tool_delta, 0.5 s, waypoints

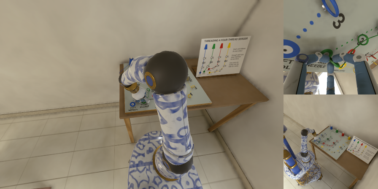R 24 592 422, 42 90 12, 87 -44 24, 10, tips 0 -12 131, 12 6 132, -12 6 132. Base. Head -6 51. Camera 1385, 0 78 62, 100 0 0

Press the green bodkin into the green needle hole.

R500492495517500500498t500500500i499500499m502500499 B500500500 E501500
